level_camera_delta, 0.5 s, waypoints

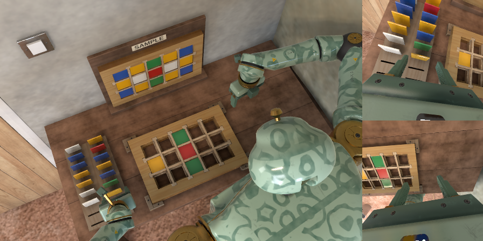R 195 1158 623, -1 100 0, 84 1 54, 72. L -258 1289 308, -25 78 57, 90 -3 43, 72. Base. Camera 1384, -2 91 42, 100 2 0

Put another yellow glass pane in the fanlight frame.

R499501500500500500500 L488536512502504504500 B500499501
